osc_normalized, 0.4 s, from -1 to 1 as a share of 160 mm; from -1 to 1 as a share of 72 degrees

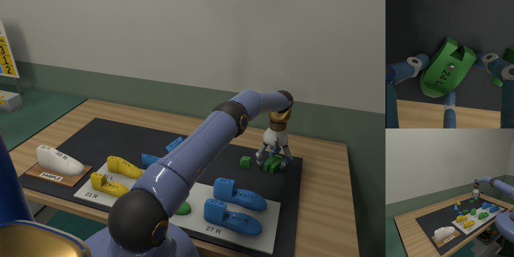R 681 -198 27, 0 0 -100, 34 94 0, 64, tips 0 -40 147, 35 21 147, -35 20 147. Base. Camera -283 -235 731, 80 29 -52, 34 -94 0

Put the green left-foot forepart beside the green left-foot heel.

[0.000, 0.000, -0.003, 0.000, 0.000, 0.000, 0.36, 0.000, 0.033, -0.005, -0.033, -0.023, -0.012, 0.033, -0.018, -0.012, 0.000, 0.000, 0.000]
